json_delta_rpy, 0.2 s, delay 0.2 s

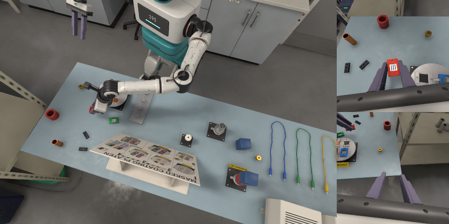R 412 -318 191, 56 10 -82, 17 -99 0, 44. L 657 15 79, 34 -46 -82, -81 -58 -1, 33. Base. Camera 730 529 910, -34 -22 -92, -62 78 4

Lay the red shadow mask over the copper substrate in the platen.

{"left": {"position": {"x": -16.2, "y": 5.0, "z": 10.9}, "rotation": {"roll": -0.1, "pitch": 0.1, "yaw": 11.1}, "grip": 0.00}}
